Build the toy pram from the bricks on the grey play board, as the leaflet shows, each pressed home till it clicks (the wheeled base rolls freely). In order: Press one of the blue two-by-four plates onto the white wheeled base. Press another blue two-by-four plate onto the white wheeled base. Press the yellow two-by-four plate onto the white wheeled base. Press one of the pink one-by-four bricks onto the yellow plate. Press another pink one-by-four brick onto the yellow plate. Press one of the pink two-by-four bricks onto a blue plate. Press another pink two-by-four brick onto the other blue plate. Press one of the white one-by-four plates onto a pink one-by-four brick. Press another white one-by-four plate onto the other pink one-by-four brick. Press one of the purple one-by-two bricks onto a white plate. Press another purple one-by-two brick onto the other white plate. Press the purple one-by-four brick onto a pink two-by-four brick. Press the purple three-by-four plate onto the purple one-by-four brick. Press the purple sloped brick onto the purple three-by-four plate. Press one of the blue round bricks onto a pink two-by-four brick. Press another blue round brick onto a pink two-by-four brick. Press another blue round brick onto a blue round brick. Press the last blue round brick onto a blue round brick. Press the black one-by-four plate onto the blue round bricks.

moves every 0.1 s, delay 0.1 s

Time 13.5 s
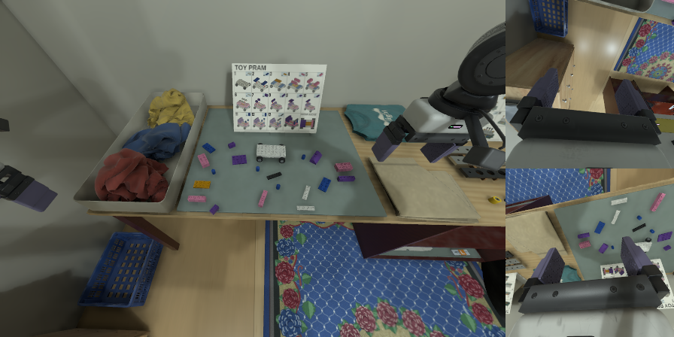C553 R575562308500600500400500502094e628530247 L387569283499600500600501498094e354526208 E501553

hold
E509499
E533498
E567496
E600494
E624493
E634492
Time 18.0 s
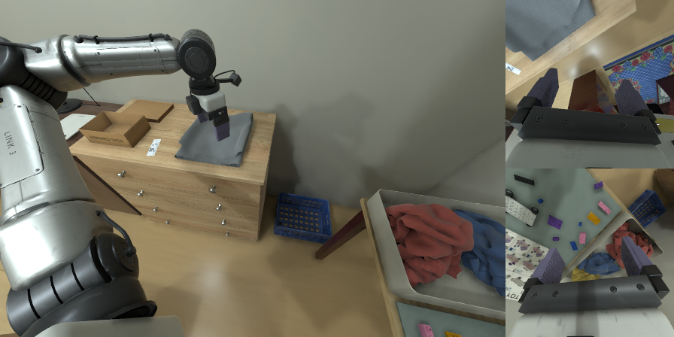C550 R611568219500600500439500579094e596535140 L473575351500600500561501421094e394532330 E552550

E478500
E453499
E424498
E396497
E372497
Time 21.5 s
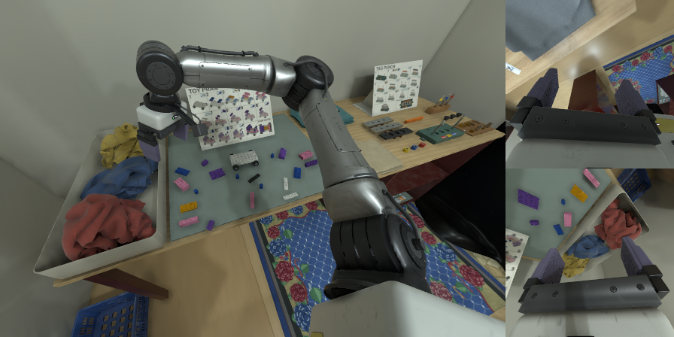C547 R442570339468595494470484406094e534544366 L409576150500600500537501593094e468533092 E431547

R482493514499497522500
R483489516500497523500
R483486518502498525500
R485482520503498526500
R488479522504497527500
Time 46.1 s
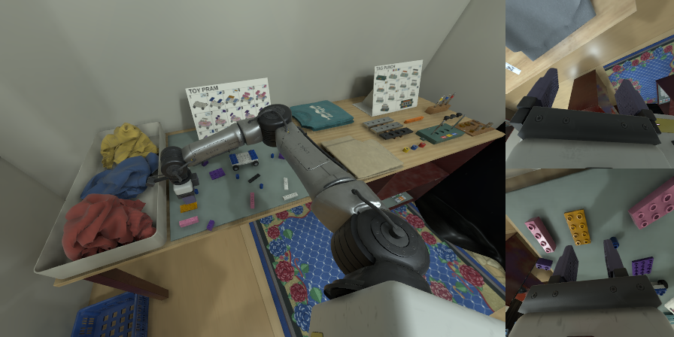C547 R437638342500600500468500595044e512573365 L409576149500600499537501593094e468533092 E431547

R497513495
R499506500
hold
hold
hold
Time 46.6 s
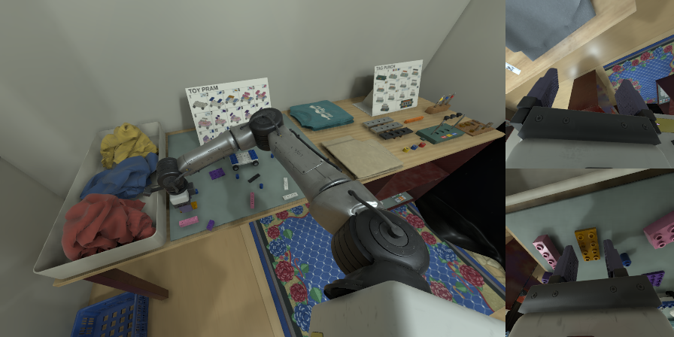C547 R436643340500600500468500595044e510574364 L409576150500600500537501593094e468533092 E431547

R501500500
hold
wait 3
R500503500
R500505499
R501507499
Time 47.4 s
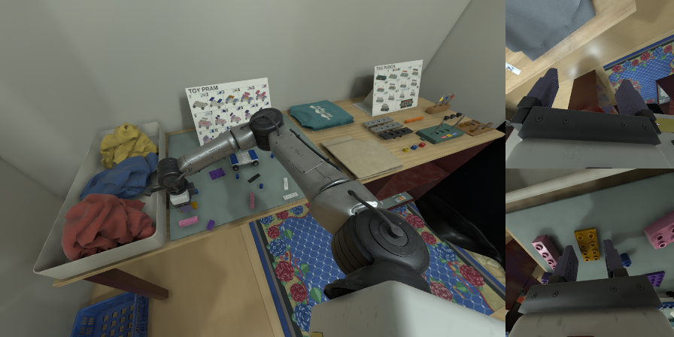C547 R436644340500600500468500595044e510575364 L409576150500600500537501593094e468533092 E431547

R501507499
R501505500
R500503500
hold
R500501500500500500478
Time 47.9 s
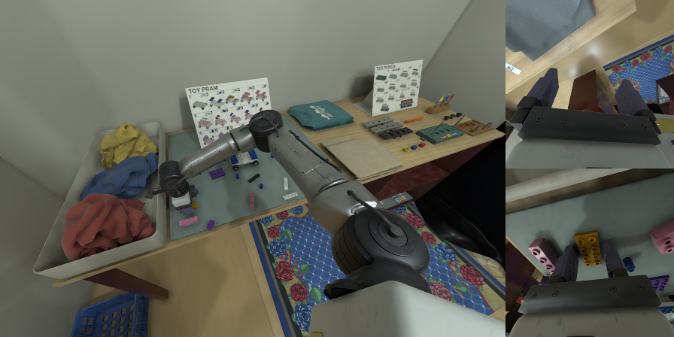C547 R436646339500600500468500595044e510576364 L409576150500600500537501593094e468533092 E431547

hold
hold
hold
hold
hold
hold
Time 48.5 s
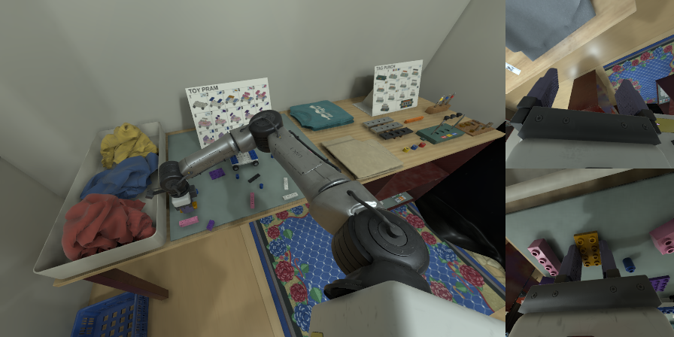C547 R436646339500600500468500595031e510576364 L409576150500600500537501593094e468533092 E431547

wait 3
R502493503
R505485507
R513473517
R522467527
R531474539
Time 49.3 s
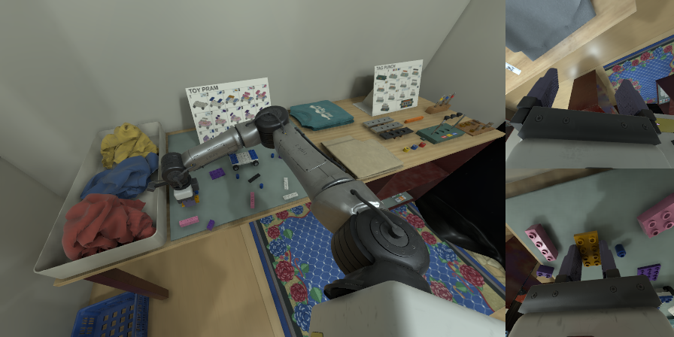C547 R441636346499600500468500595031e518572367 L409576150500600500537501593094e468533092 E431547

R537488544
R539496547500501500500
R539499547e545500507
R539500548e541499504
R539500548e538499502
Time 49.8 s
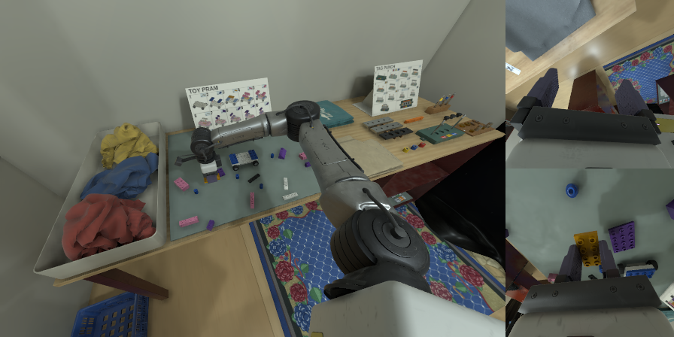C547 R461633370499600500469500595031e542571372 L409576150500600500537500593094e468533092 E431547

R539501548
R539500548
R538500546
R536500544500501500500
R529502537
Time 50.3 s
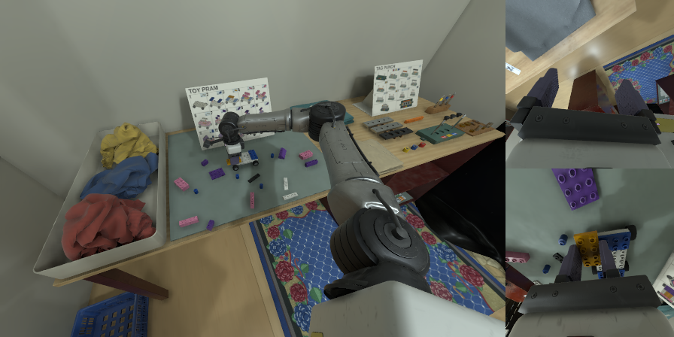C547 R481633394499600500469500595031e559573371 L409576150500600500537500593094e468533092 E431547

R522504528
R512504515
R505503506
R501502502
hold
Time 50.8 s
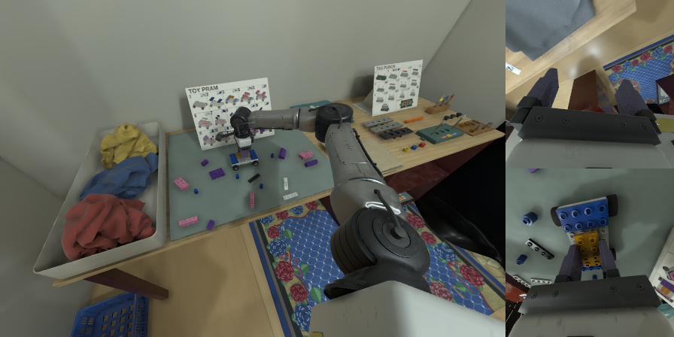C547 R488634402499600500470500595031e562573371 L409576150500600500537501593094e468533092 E431547

hold
hold
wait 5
R500503500
R500506500500500501500
R500507499
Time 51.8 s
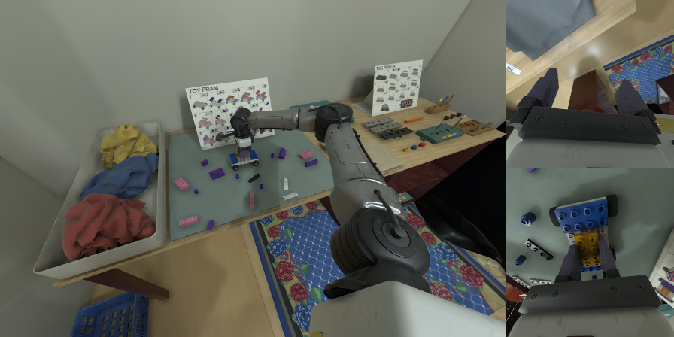C547 R487636402499600500470500595031e562574371 L409576150500600500537501593094e468533092 E431547

R500505499
R500503500
R501503501
hold
R501503500
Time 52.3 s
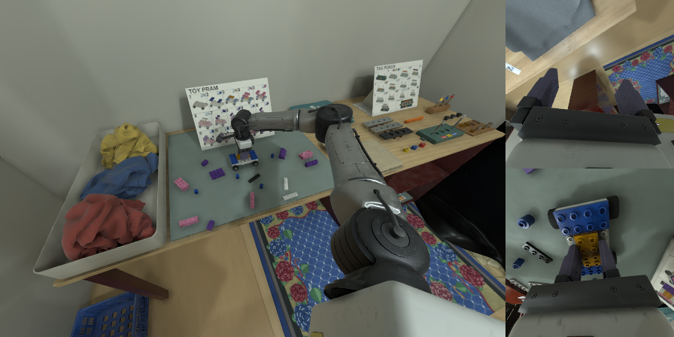C547 R487637402498600500469500595031e562574371 L409576150500600500537501593094e468533092 E431547

hold
hold
hold
hold
R501500500
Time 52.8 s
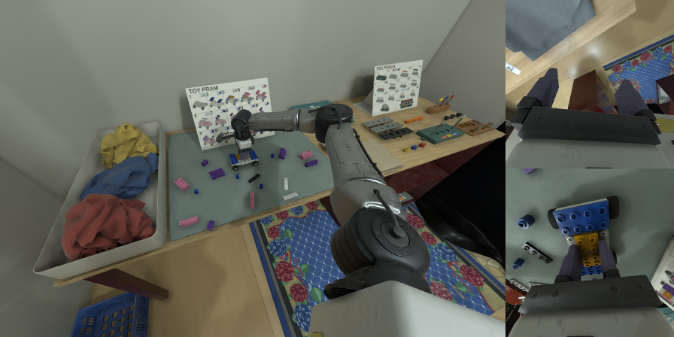C547 R487637402497600500469500595031e562574371 L409576150500600500537501593094e468533092 E431547

R500497500500500500500
R500496500
hold
R500498500
hold
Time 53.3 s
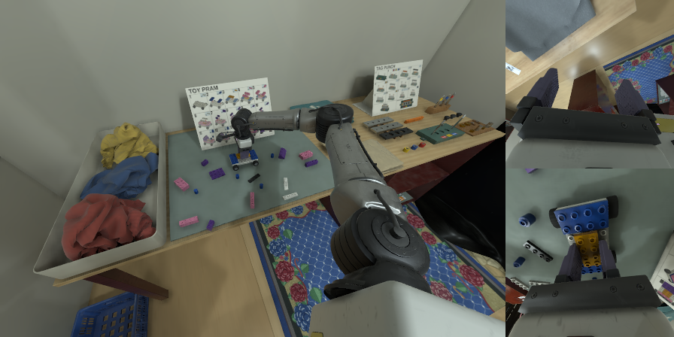C547 R487636402498600500469500595031e562574371 L409576150500600500537501593094e468533092 E431547

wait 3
R500501501
R500502500500500499500
R500503500
R500504500
R501504500
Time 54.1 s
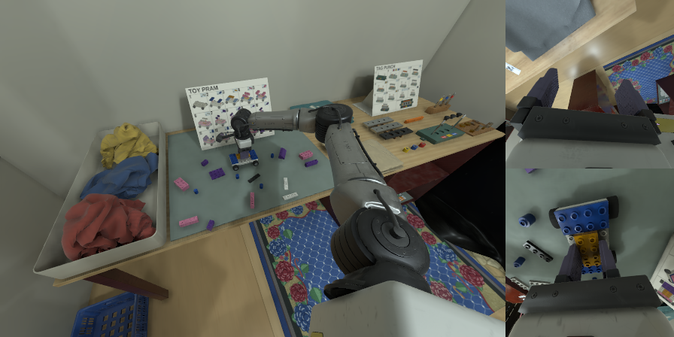C547 R487636402498600500469500595031e562574371 L409576150500600500537501593094e468533092 E431547

R501503500
hold
hold
R500500500
R500497500500500500500
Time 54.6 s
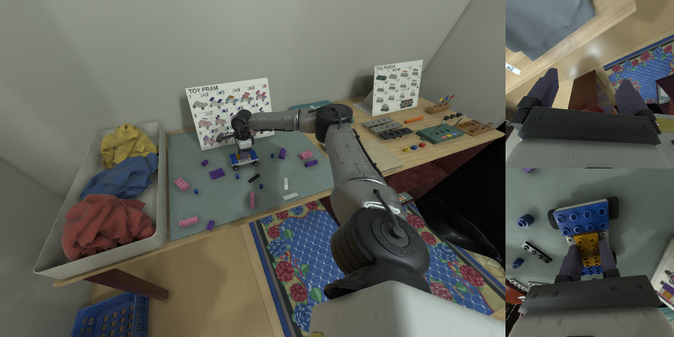C547 R487637402498600500469500595031e562574371 L409576150500600500537501593094e468533092 E431547

hold
R500497500
hold
hold
hold
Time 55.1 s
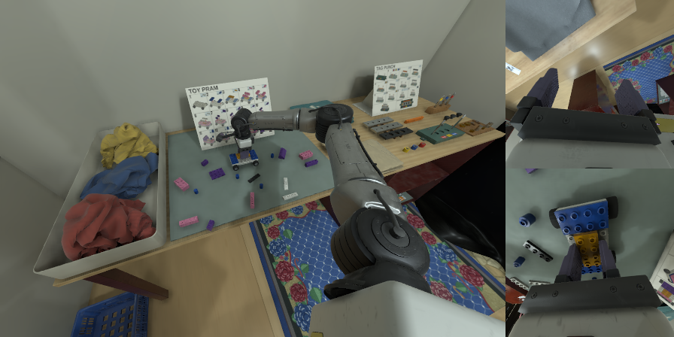C547 R487636402498600500469500595031e562574371 L409576150500600500537501593094e468533092 E431547

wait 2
R501501500500500499500
R501502500
R501503500
R500504500
R500504500
R500503500
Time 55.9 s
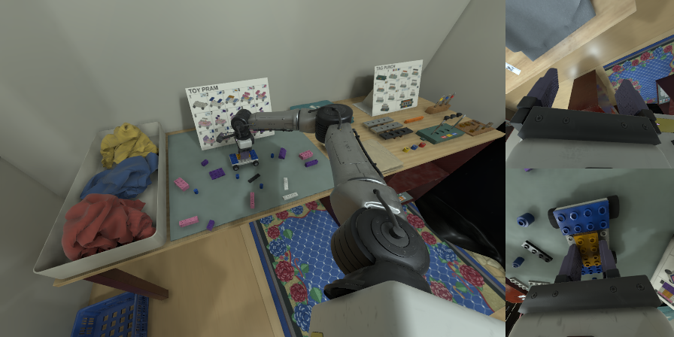C547 R488637402499600500469500595031e562574371 L409576150500600500537501593094e468533092 E431547

hold
hold
R500503500
R500506500
R500508500
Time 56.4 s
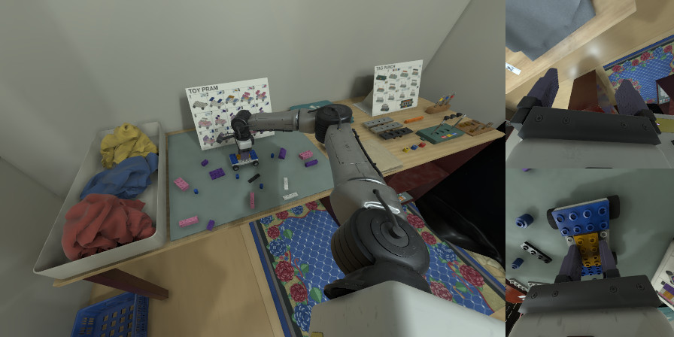C547 R488637402499600500469500595031e562574371 L409576150500600500537501593094e468533092 E431547

R501510500
R501512500
R501512500501500499500
hold
hold
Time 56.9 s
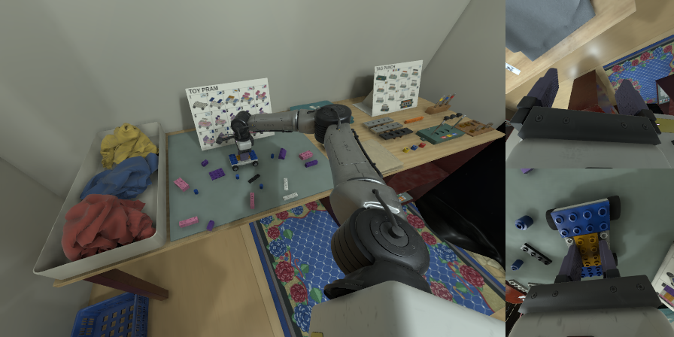C547 R487638402499600500469500595031e561574371 L409576150500600500537500593094e468533092 E431547

R502509500
R502505501
R502503500
R501501500
R501500500
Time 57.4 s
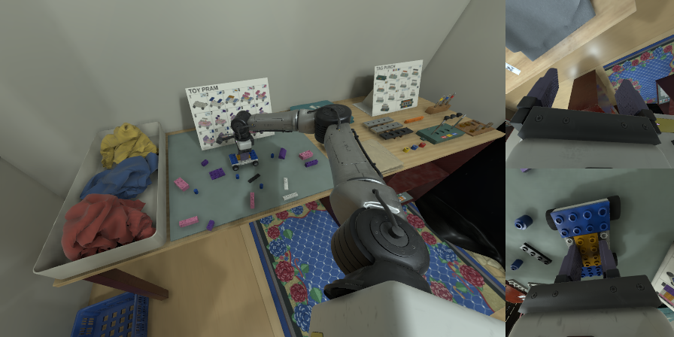C547 R488638402499600500469500595031e561574371 L409576150500600500537500593094e468533092 E431547

hold
hold
hold
R500500500500500500510
R500500500500500500506
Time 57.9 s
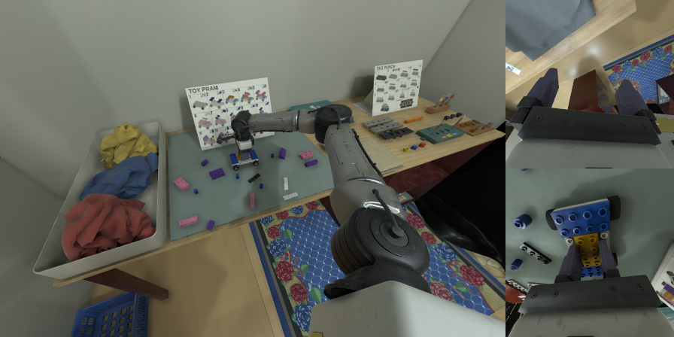C547 R488638402499600500469500595031e562574371 L409576150500600500537501593094e468532092 E431547

hold
hold
hold
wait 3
R499497500
R500494500
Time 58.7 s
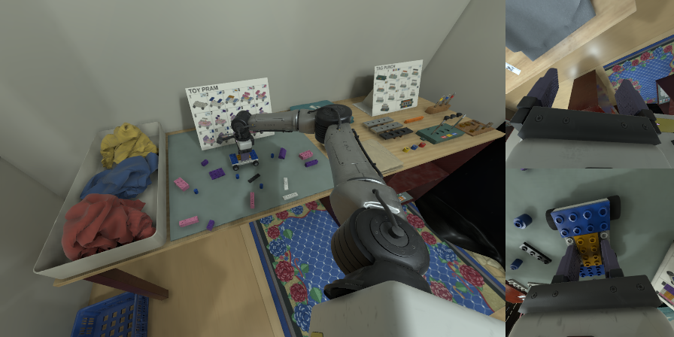C547 R488638402499600500469500595037e562574371 L409576150500600500537501593094e468533092 E431547

R500493500
R500495500
hold
R500499500500500499500
R500500500500500499476
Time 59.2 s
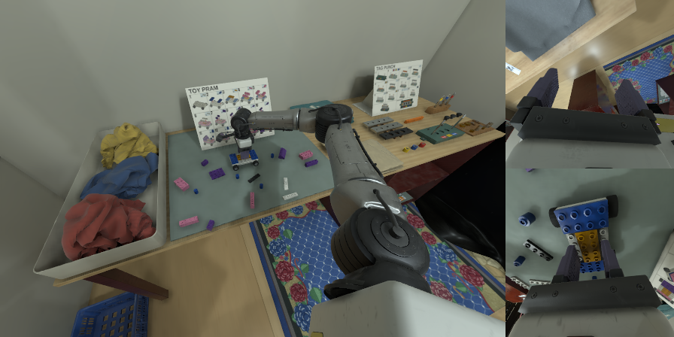C547 R488635402499600500469500595037e562574371 L409576150500600500537501593094e468533092 E431547

hold
hold
hold
hold
hold
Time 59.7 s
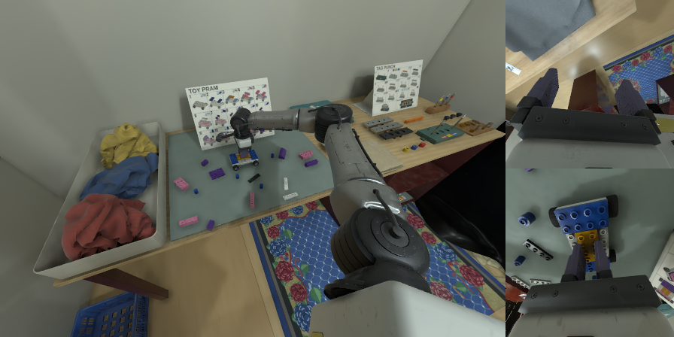C547 R488635402500600500469500595013e562574371 L409576150500600500537501593094e468533092 E431547

hold
R500502500
R500504500
R500506500
R500506500
R500508501
